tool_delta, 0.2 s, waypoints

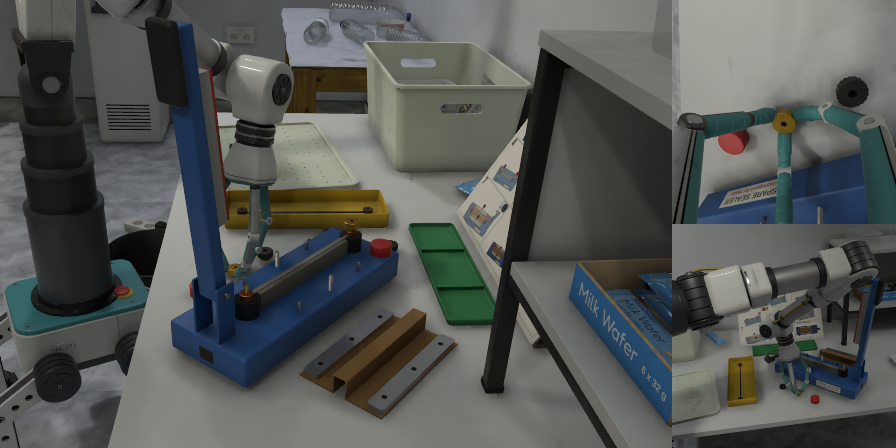R -136 566 945, -13 97 -19, 99 11 -13, 19, tips 0 -15 199, 14 8 199, -13 8 199. Base. Camera 1282, 2 45 89, 100 -4 0

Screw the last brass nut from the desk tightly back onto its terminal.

R496498481500501500485t500510497i487492495m514491495 B500500500
